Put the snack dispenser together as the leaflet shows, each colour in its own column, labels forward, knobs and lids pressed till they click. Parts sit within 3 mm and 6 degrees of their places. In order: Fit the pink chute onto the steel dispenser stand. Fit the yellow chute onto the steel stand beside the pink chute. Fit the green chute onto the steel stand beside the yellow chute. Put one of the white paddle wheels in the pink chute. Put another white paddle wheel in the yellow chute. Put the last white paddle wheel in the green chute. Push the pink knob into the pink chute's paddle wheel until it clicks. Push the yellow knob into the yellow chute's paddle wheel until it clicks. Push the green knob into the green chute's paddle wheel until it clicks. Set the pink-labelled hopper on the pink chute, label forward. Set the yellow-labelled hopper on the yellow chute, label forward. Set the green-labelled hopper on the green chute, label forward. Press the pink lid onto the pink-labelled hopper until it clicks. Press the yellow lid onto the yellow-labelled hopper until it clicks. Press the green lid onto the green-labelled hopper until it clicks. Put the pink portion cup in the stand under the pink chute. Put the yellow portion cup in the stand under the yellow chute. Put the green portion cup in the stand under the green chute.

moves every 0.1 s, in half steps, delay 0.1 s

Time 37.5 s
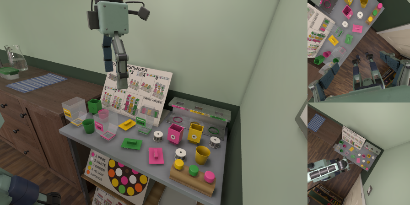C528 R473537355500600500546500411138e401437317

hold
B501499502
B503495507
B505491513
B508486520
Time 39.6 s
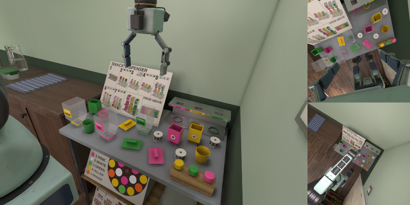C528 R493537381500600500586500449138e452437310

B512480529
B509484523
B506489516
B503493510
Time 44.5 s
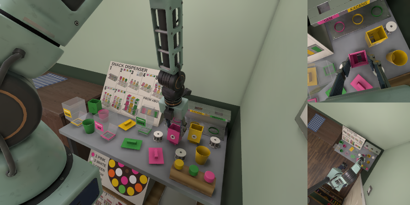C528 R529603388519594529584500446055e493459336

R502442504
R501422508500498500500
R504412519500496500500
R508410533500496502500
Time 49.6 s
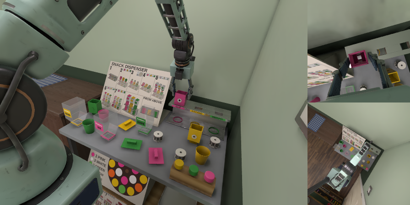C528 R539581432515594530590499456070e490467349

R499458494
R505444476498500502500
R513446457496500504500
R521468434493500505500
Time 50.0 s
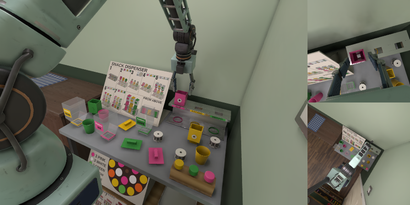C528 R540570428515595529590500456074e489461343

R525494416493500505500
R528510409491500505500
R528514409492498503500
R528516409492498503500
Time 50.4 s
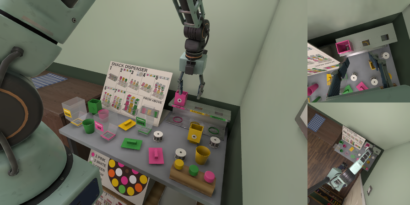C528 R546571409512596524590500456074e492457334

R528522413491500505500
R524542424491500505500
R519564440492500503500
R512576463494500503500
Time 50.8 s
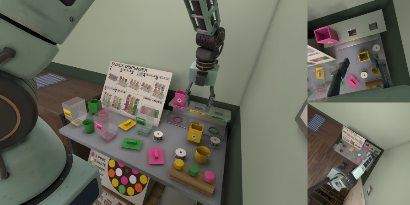C528 R551579393509598519590500457074e497458330

R506576479494500503500
R503564490
R500544498498500500500
R500520500
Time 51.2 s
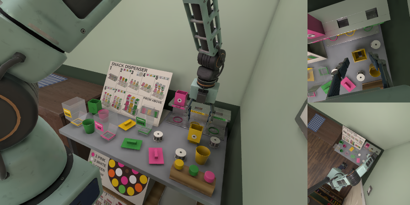C528 R552593390507598516590501457074e502464333

hold
hold
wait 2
R502510500
R504524502
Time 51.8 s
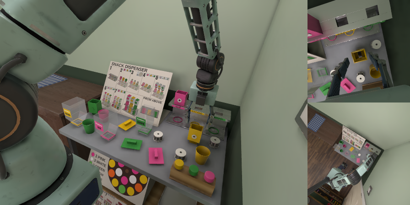C528 R553595390507598516590500457074e503465334

R504538502
R504546502
R502536502
R500520502
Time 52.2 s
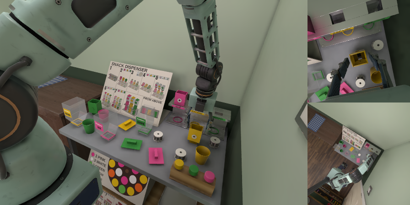C528 R553603391507598516590501457074e506470336

R500506500
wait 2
R500500500
R500500500500500500460
R500500500500500500460
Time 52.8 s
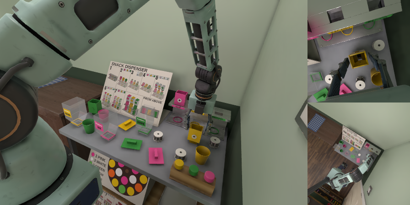C528 R553604391507598516590500457074e507471337

R500500500500500500460
R500500500500500500460
R500500500500500500460
R500500500500500500490
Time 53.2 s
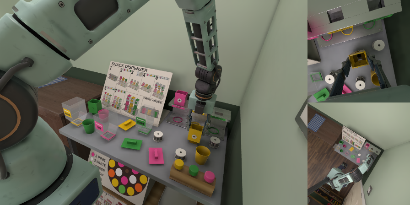C528 R553604391507598516590500457055e507471337

R500498500500500500490
R500478500500500500490
R500454502
R500430502
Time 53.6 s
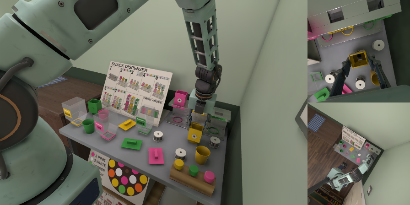C528 R553599391507598516590500457055e505468335

R502414504
R503402512
R506402523
R511416543
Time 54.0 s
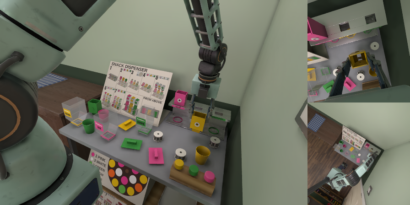C528 R554581392508598516590500457055e498460331

R519436566
R525460585500502500500
R526478593
R526492591
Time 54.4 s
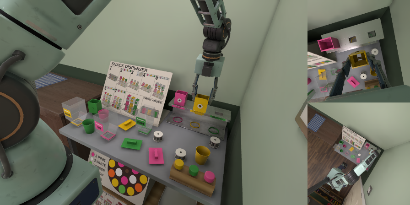C528 R558569407507599515590501456055e499466340

R523502583500500498500
R516518554
R509526529
R505518509
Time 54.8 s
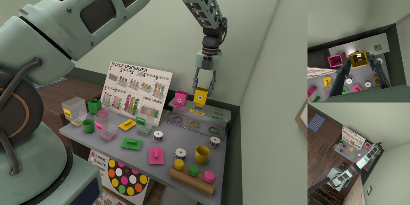C528 R561571422507599514590500456055e502477348

hold
R498500500
hold
R500500500
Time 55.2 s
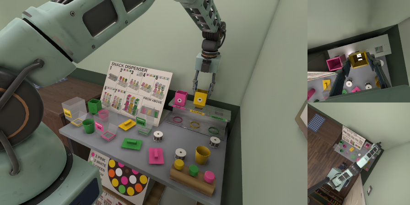C528 R562572422508599515590500456055e502477348

hold
R500502500
R500506500
R500508498500502500500
R500510498
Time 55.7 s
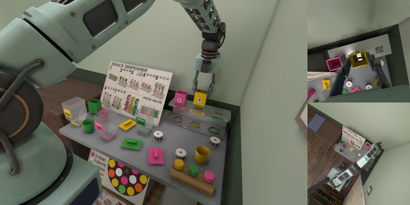C528 R562573422508599515590500456055e502477348

R500510500
R500510500
R500510500
R500508500
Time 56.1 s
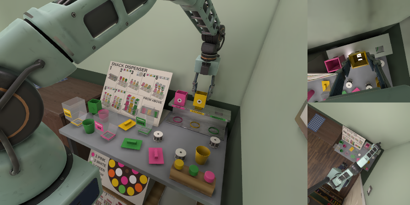C528 R562575422508599515589500455055e503478349

R500508500
R500510500
R500510500
R500508500
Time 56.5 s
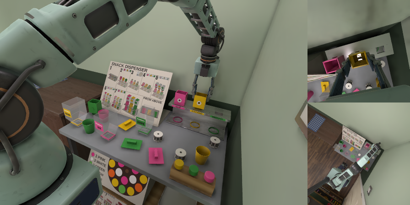C528 R562578422508599515589500455055e503479349

R500508500
R500510500
R500510500
R500510500
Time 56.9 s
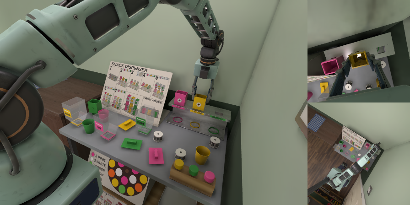C528 R562580422508599515589500455055e503480350

hold
R500506500
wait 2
R500500500
hold
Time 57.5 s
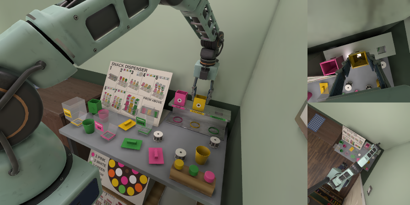C528 R562580422508598516589500455055e504480349

hold
hold
R500502500500500500515
hold
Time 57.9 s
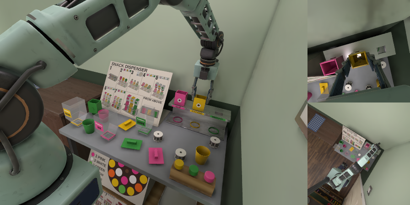C528 R562580422508599515589500455058e503480350

hold
hold
hold
hold
R498474500500500500504
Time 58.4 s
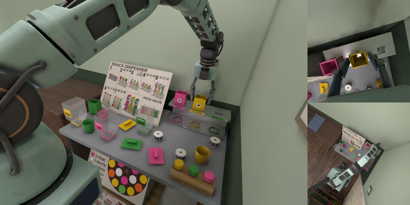C528 R562580422508599515589500455070e503480350

R492450499500498502500
R461436504496498504500
R428442510492496503500
R395460519490496503500
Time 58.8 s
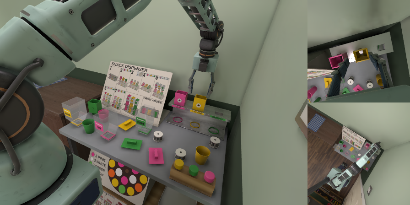C528 R551568424506599512590500457074e498473349

R381484519489496505500
R375500520489494505500
R373506520489494505500
R373510520489496505500
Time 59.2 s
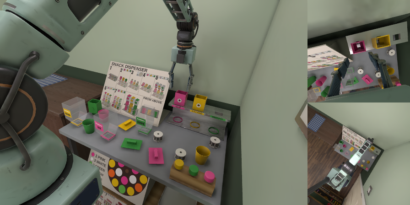C528 R527567427503600506592499460074e486466352

R375512520489496505500
R373512520489496505500
R373510520491496505500
R375512522491494505500
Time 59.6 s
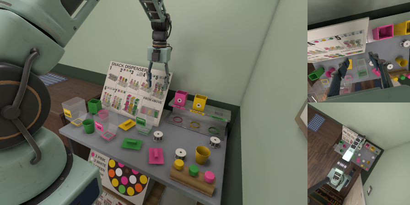C528 R497570432500600498593499463074e475464356

R373512520489494505500
R375512520489496505500
R375512520491496505500
R375514522491496505500
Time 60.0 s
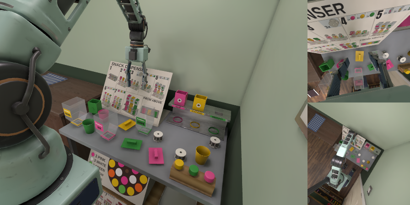C528 R473572435498600491594499466074e464467362

R375514520492496503500
R373514520492494503500
R375516520491494505500
R377528521489496505500
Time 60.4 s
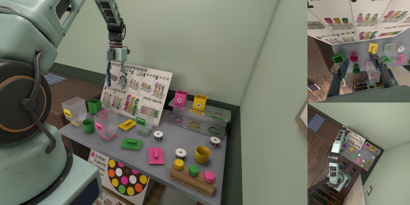C528 R445575439496599484595499470074e453474369

R383540519489496505500
R398556513491494505500
R420566509494496503500
R451562505496498504500
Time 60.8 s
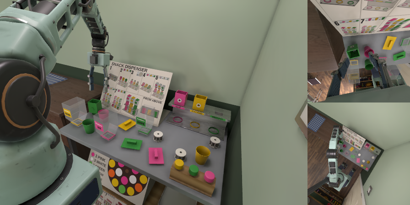C528 R423586442494597476596499473074e443489378

R478548502498498504500
R496526500
hold
hold
